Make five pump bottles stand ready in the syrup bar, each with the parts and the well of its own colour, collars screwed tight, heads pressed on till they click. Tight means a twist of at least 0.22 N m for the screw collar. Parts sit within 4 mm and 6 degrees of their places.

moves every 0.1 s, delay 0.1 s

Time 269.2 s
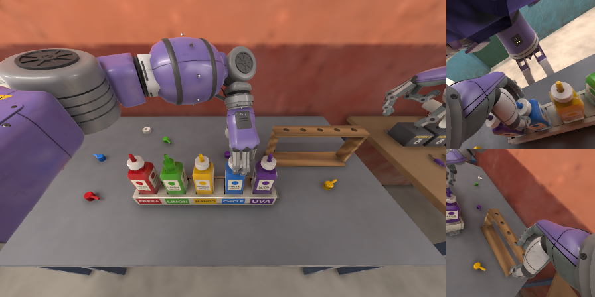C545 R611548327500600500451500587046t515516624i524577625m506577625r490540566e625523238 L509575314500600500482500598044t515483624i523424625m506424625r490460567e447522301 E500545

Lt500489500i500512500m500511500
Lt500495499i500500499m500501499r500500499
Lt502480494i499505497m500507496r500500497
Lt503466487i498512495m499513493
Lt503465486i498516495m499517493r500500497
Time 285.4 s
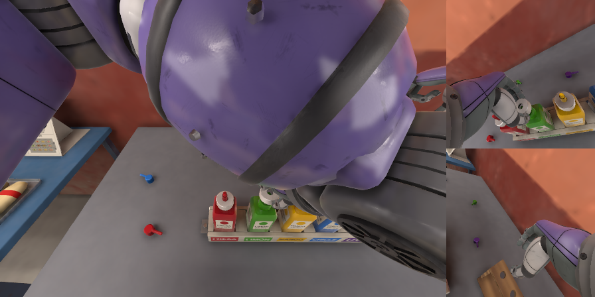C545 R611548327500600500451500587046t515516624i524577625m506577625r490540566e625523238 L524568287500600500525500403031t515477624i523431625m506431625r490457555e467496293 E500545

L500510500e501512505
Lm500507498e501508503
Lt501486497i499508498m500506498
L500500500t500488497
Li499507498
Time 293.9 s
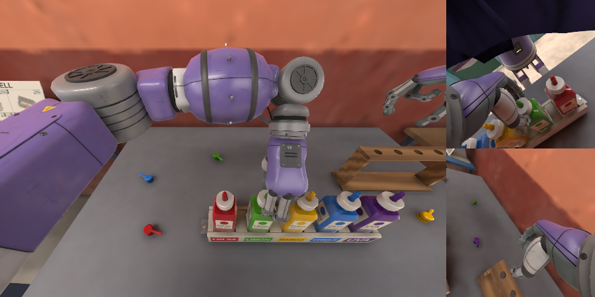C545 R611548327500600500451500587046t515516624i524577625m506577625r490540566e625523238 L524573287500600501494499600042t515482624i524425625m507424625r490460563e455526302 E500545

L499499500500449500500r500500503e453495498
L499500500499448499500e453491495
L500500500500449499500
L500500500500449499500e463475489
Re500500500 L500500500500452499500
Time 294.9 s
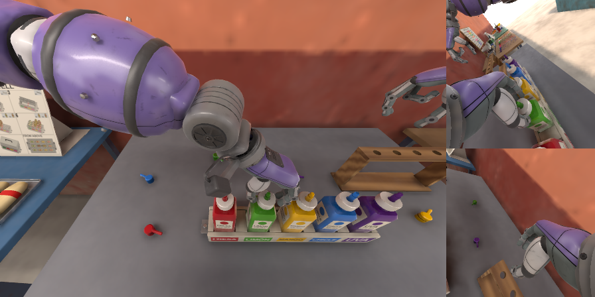C545 R611548327500600500451500587046t515516624i524577625m506577625r490540566e625523238 L524574287499600500400499493042t515482624i524424625m507424625r490460566e429502294 E500545

L500500500500454500500e511520510
L501499501501450499500
L502499501501449500500e541496508
L501500500501448500500
L501500500501447500500e557491503
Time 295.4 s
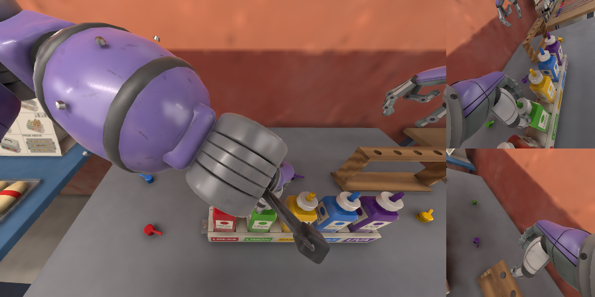C545 R611548327500600500451501587046t515516624i524577625m506577625r490540566e625523238 L524573287500600499445500416042t515482624i524424625m507424625r490460566e444505298 E500545

L500500500500447501500
L500500501500447501500m499501500e554506499
L500500500500455501500t500495500i500505500m499505500e543518500
L500500499500464502500
L499500499500484502500i500505500m500505500
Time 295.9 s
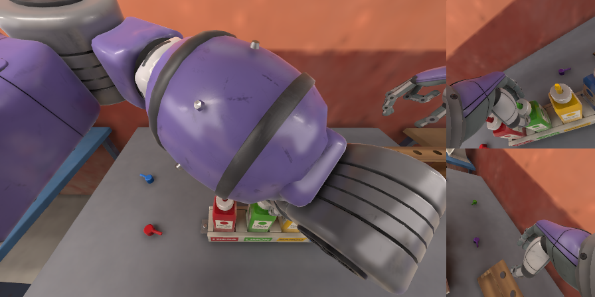C545 R611548327500600500451501587046t515516624i524577625m506577625r490540566e625523238 L524573287501600500520499402037t515479624i524427625m506427625r490460566e464508298 E500545

L499500499500507501500t499500500i499500500m500501500
L499501500500528500500t500491498i499503499m500504498r500500499
L500501500500542500500t501480495i499509498m500509497r500500497
L500500500500549500500t502471491i499514497m500513495e452498503
L500500500500552500500r500500497
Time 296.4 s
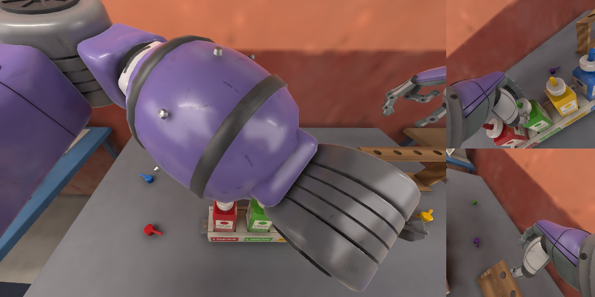C545 R611548327500600500451500587046t515516624i524577625m506577625r490540566e625523238 L524573287500600500486500401031t516476624i524430625m506430625r490459564e460509299 E500545

L499500500500552500500i498514496m500514495r500500497e444504497
L499500501500553500500t501475492i498513497m500513496
L500500501500552499500t501478493i498511497m500511496r500500497
Re500500501 L500500500499551499500t500480495i499510498m500509498e464503491
L500500500499547500500t500484496i499508498m500508498r500499497e478493492
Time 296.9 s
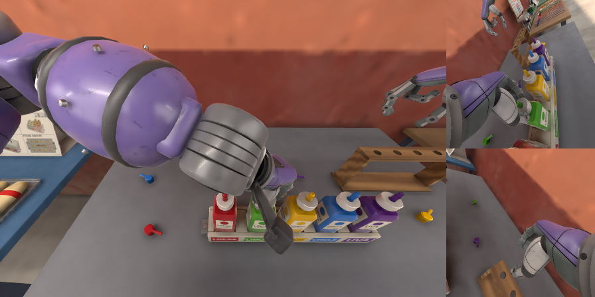C545 R611548327500600500451500587046t515516624i524577625m506577625r490540566e625523238 L524574287499600500408499460030t516476624i524430625m506431625r490459559e430511296 E500545

L500500501499544499500t500485497i499507499m500507498
L501500501499540499500t499488497i499506499m500506498r500499498e495520503
L501500501500542500500t499489497r500499498e501540508
L500500501500546500500t499489498i499505499m500505499
L500501500499548500500r500499499
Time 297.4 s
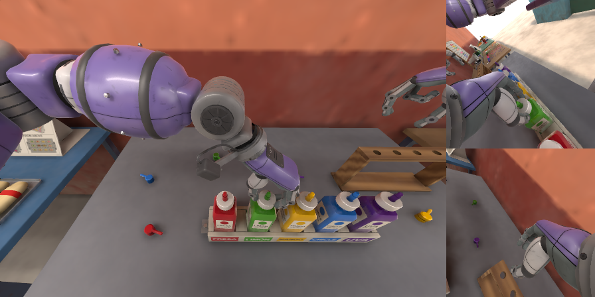C545 R611549328500600500451500587046t515516624i524577625m506577625r490540566e625523238 L524574287500600500406499535031t516476624i524430625m506431625r490458556e429523298 E500545

L501501500499551500500t499487497i499506498m500506498
L501500500500552500500
L501500500500552500500e545509507
L501500500500552501500i499507499e548499505
L501500500501553501500t499487497e550494502
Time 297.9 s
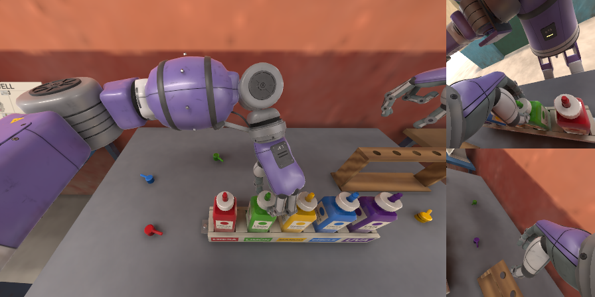C545 R611548327501600500451501587046t515516624i524577625m506577625r490540566e625523238 L524574287501600499472501596031t516476624i524430625m506431625r490457556e449530302 E500545

L500500500501544501500t500494499i500503499m500503499
L500500499501534501500t500501500i500500499m500499500e532492498
L500500500500514501500t500501500i500499500
L500500500500492501500t499501500i500498500m500498500e494494500
L499500500501471501500t499502500i500497500m500497500
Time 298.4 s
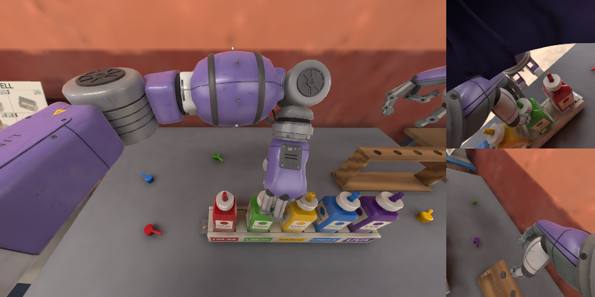C545 R611548327500600500451501587046t515516624i524577625m506577625r490540566e625523238 L524574287500600499516501599034t517478624i524429625m506430625r490457556e461527301 E500545

L499500500501457501500t499504500i500496500m500496500e461497501
L499501500500450500500i500498500
L500500500500447500500m500497500r500501502e451492496
L500499500500447499500r500501505
L500499500500449499500i500499500r500502507e461481491
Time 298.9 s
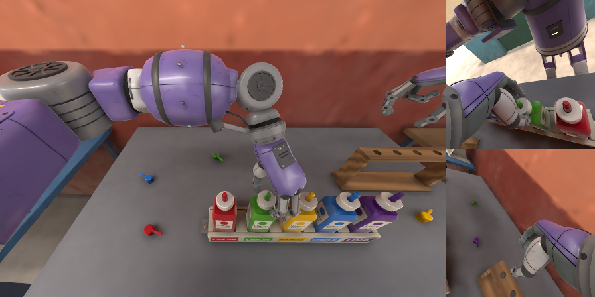C545 R611548327500600500451500587046t515516624i524577625m506577625r490540566e625523238 L524574287499600501441499581042t515482624i524425625m506425625r490458557e443525301 E500545

L500500500500450499500r500502506
L500499500500453499500r500501505e477465488
L500499500500457499500
L500499499500461499500r500500502
L499500499500464499500e498484495
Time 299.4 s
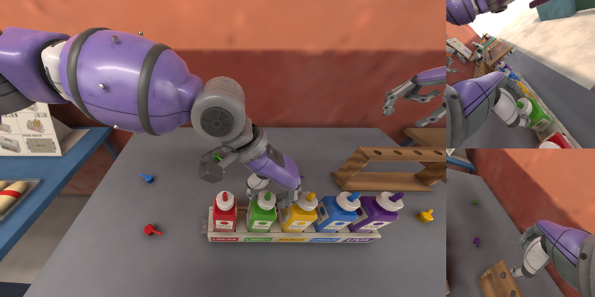C545 R611548327500600500451500587046t515516624i524577625m506577625r490540566e625523238 L524574287499600500400499503043t516482624i524424625m506424625r490460565e429507295 E500545

L499501499499462500500e499514504
L500500500500456500500e510522509
L501499501500451500500
L502499501501449499500
L501500500501448500500e548493508
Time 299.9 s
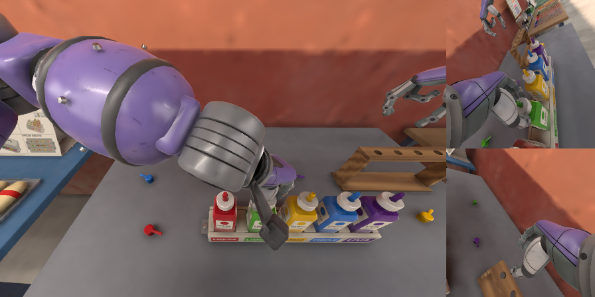C545 R611548327500600500451501587046t515516624i524577625m506577625r490540566e625523238 L524574287500600499421499439043t516482624i524424625m506424625r490460566e432511297 E500545

L501500500501447500500
L500500500500448501500e558486499
L500501500500449501500
L500500500501452501500t499495500i500504501m500505500e547503497
L500499499500462501500
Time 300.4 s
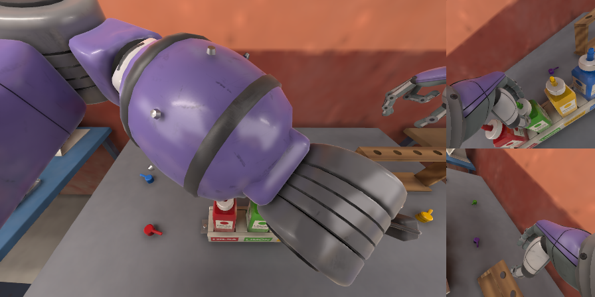C545 R611548327500600500451501587046t515516624i524577625m506577625r490540566e625523238 L524574287502600500502500400043t516482624i524425625m506424625r490460566e458508299 E500545

L499500499500474502500t500495500i500505500m501505500
L499500500500487502500t500499500i500502500m500501500
L500500500500496501500t501489498i499506499m500505499r500500499
Lt502478494i499511497m500510496r500500497
Lt503473491i498513496m500512495
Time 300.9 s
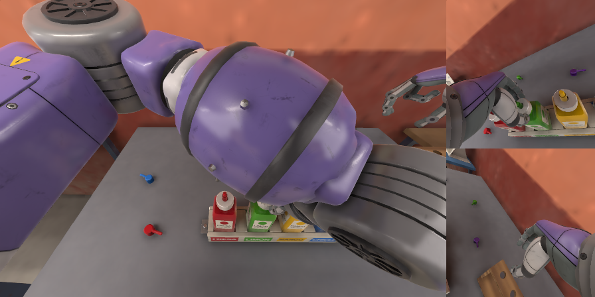C545 R611548327500600500451500587046t515516624i524577625m506577625r490540566e625523238 L524574287500600500534500406031t515476624i524430625m506430625r490460565e469510298 E500545

L500500500500504500500t502478494i499511497m500510497r500500497
L500500500500513500500i498511497r500500497
L500500500500525500500t502480495
L500500500500539500500t501482495i499510498m500509497r500500497e467489502
L500500500500548500500t501484496i499509498m500507498
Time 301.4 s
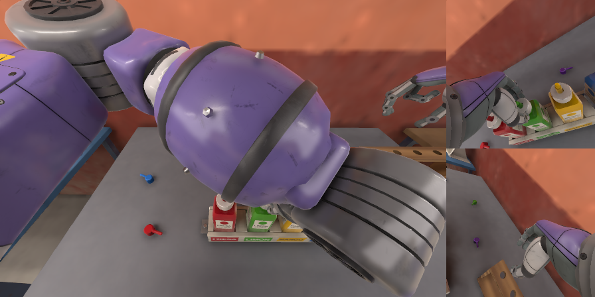C545 R611548327500600500451500587046t515516624i524577625m506577625r490540566e625523238 L524574287500600500500500400030t515476624i524431625m506431625r490460560e461508299 E500545

L499500500500551500500t501485497i499508499r500499497e448496500
L499500500499552500500t501487497i499507499m500506498
L500500500499551500500r500499498
L500501500499552499500t500489498i499506499m500505499r500499499e449509493
L500501500500549499500t500490498r500499499
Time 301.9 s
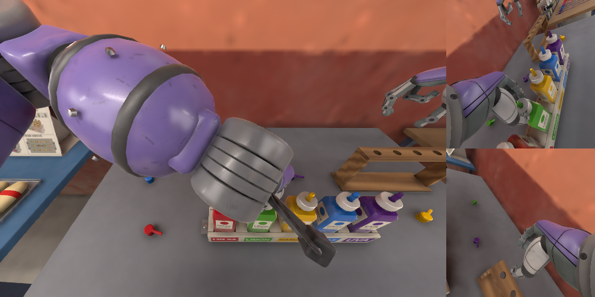C545 R611548327500600500451500587046t515516624i524577625m506577625r490540566e625523238 L524574287499600500426499432030t515476624i524431626m506431625r490459557e440509298 E500545

L499501500499546500500i499505499m500504499r500499499
L500501500499542500500t499491498r500499499
L500500500499539499500t499492499m500504499
L501500500499540499500m500503499e499527505
L501501501499544500500e505542509
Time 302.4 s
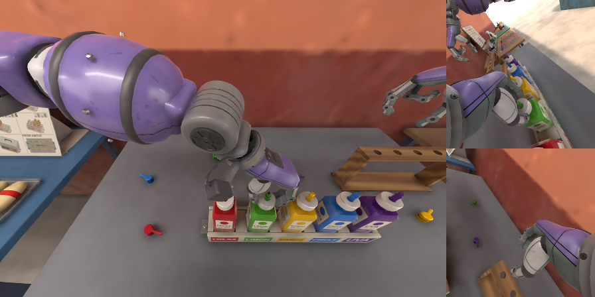C545 R611548327500600500451500587046t515516624i524577625m506577625r490540566e625523238 L524574287500600500400500504031t515477625i524430626m506431625r490457555e427511296 E500545

L500501501500546500500t500492498i500504499r500500501
L500501500500549500500t499493498
L500501500500551500500i499503499r500500502
L500501500500552501500t499493498i499504499
L500500500501552501500t500488498i499506499m500505499e547506506
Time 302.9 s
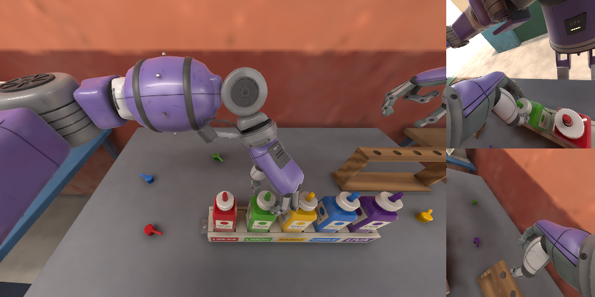C545 R611548327501600500451501587046t515516624i524577625m506577625r490540566e625523238 L524574287500600500445501583031t515477624i524430625m506430625r490457557e441530301 E500545

L501500500501553501500t500485497i499508498m500507498r500500499e548497503
L501500500501549501500t500489498i499506499m500505499e547492501
L500500500501540501500t500497499i500502499m500501499r500500499
L500500500501527501500t500501500i500499500m500499500r500500501e525490498
L500500500501505501500t500502500i500498500m500498500
